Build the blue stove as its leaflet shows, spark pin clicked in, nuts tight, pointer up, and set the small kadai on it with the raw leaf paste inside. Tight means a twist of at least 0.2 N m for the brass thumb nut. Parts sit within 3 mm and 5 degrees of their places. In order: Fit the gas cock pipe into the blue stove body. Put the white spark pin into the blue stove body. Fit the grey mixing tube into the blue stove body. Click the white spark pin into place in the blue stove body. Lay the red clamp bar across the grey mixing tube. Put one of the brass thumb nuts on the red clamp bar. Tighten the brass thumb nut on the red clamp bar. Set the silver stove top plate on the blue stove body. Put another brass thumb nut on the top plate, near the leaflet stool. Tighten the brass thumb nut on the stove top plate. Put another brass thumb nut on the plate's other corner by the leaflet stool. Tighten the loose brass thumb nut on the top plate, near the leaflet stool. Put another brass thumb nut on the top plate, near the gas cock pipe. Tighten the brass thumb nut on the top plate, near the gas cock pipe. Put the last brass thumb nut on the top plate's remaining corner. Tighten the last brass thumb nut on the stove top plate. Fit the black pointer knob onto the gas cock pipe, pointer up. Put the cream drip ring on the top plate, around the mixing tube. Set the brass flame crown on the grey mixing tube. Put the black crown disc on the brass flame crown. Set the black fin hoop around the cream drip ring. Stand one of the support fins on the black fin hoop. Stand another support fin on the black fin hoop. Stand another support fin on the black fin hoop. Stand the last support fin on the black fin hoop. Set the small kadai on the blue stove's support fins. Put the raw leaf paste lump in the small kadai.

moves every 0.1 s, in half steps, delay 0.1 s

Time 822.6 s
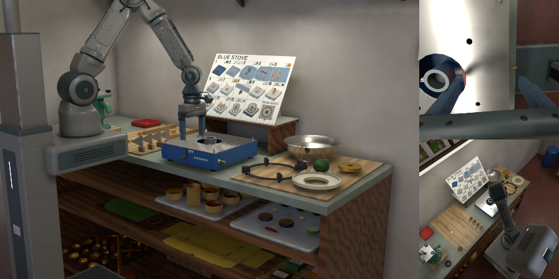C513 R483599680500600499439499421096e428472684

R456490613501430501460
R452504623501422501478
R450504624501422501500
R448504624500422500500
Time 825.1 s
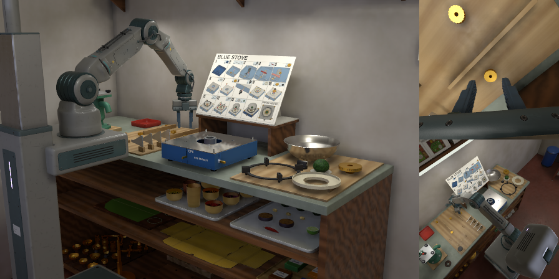C513 R471613781500600500599500516042e435503719

hold
hold
R501526499
R501550499
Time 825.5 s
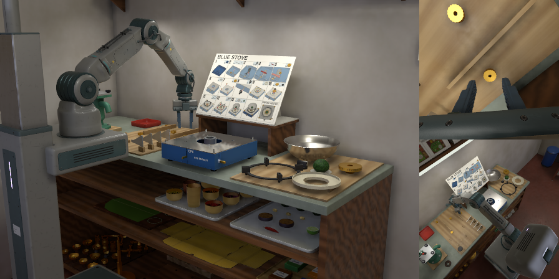C513 R471613781500600500599500516042e435503719

R501556499
R500542500
R500528500
R500518500
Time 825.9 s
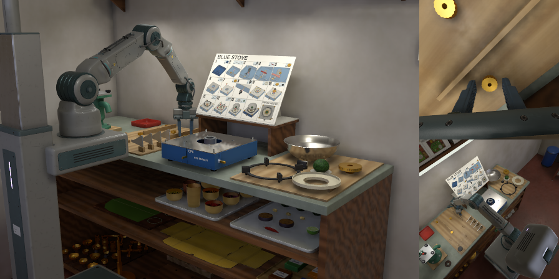C513 R471623780500600500599500516042e437509721

R500508500
hold
hold
R500500500500500500460
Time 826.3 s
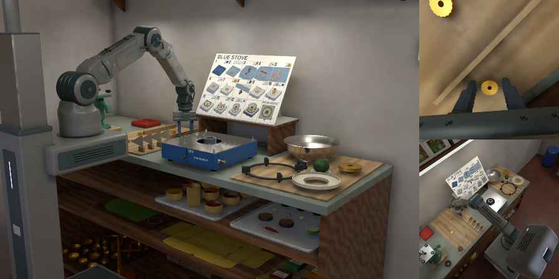C513 R471625780500600500599500516042e437511722

R500500500500500500460
R500500500500500500471
hold
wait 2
R500466500
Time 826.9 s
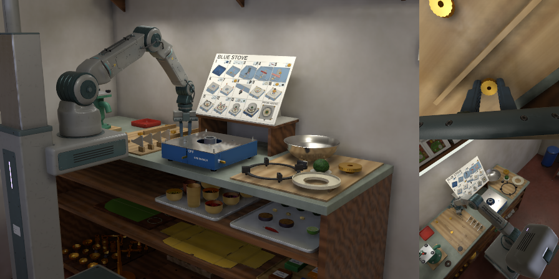C513 R471625780500600500599500516025e437511722

R500430500
R501392499
R500378494500498500500
R498378479500492500500
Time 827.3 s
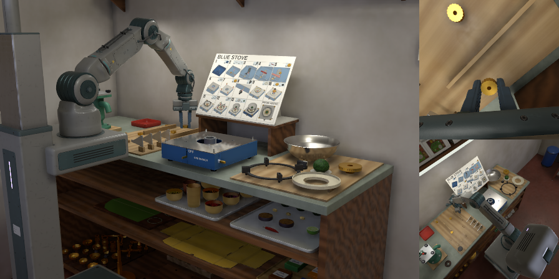C513 R472609780500600500599500516025e435503719

R492394453500484500500
R490438415499470501500
R496480388499456501500
R530510385499438501500
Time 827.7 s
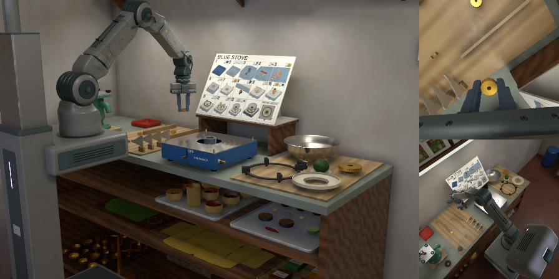C513 R470592768500600500595500532025e431487707

R567520398501424501500
R594526413500418503500
R600526424500422500500
R577530446500440500500
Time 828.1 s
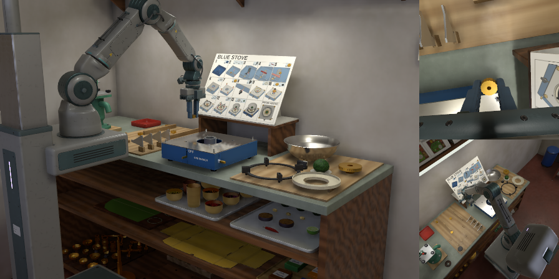C513 R484596747499600500566501575025e440484692

R547534468501462499500
R521524487
hold
R500500500499498499500
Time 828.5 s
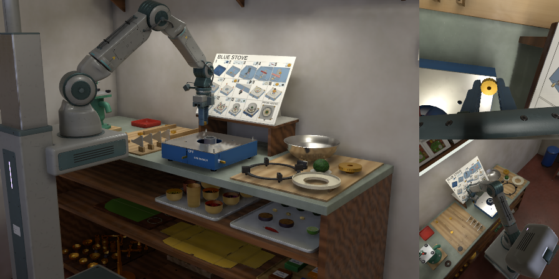C513 R494601741500600500546500589025e449489687

R499500501
R499500501500500500500
R501500499
R508504494
